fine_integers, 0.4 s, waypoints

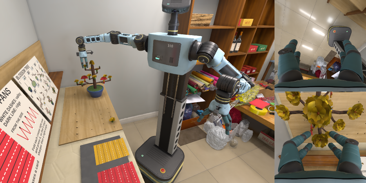R 276 -740 339, -1 0 -100, 46 89 0, 45, tips 19 -31 131, 19 30 131, -19 31 131, -19 -31 131. L 260 396 287, 0 0 -100, 0 -100 0, 112, tips 19 66 131, 19 -66 131, -19 -66 131, -19 66 131. Base. Camera 928 460 751, -67 -57 -47, -65 76 2
27553,-74040,33867,-7503,-30437,-43,4535,1852,-3131,13128,1857,3024,13081,-1857,3073,13121,-1857,-3075,13083,25983,39605,28651,31416,-1,-32,11170,1857,6609,13104,1857,-6614,13101,-1857,-6613,13101,-1857,6611,13102,0,0,0

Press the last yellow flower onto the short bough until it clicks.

27542,-74048,34416,-7507,-30438,-40,4378,1876,-3048,13137,1857,2982,13079,-1857,3100,13116,-1857,-3017,13091,25973,39618,28646,31401,-1,-36,11170,1857,6609,13105,1857,-6614,13101,-1857,-6613,13101,-1857,6611,13102,0,0,-1
